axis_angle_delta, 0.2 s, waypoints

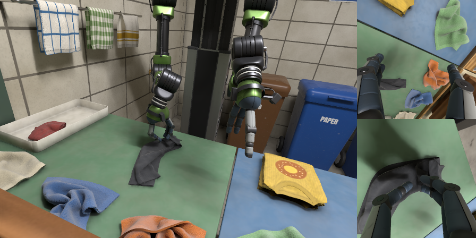R 454 -23 847, -20 15 -97, -79 57 24, 16, tips 0 -17 145, 12 16 146, -12 16 146. L 614 270 1012, 13 5 -99, 93 34 14, 126, tips 0 75 145, 12 -74 147, -12 -74 147. Base. Camera 1111 264 1273, -86 -29 -43, -36 93 8

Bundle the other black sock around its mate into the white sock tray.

right position: -0.5 0.3 1.7; rotation: -0.60 -0.80 0.00 8.7; gripper: 1.5; thumb: 0.0 0.0 0.0; index: 0.0 0.0 0.0; middle: 0.0 0.0 0.0
left position: 0.0 0.0 0.0
base: 0.0 0.0 0.0
